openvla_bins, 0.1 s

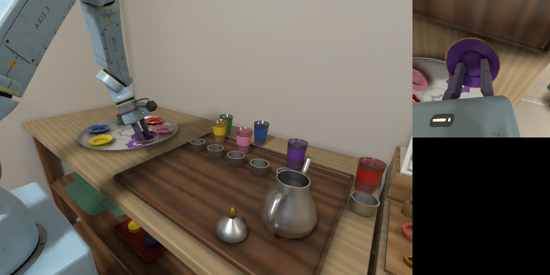R -207 -2 697, 33 90 29, -23 38 -90, 30. Base. Camera 346, 0 -92 -39

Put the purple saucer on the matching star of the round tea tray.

119 124 143 128 116 123 117 128 128 128
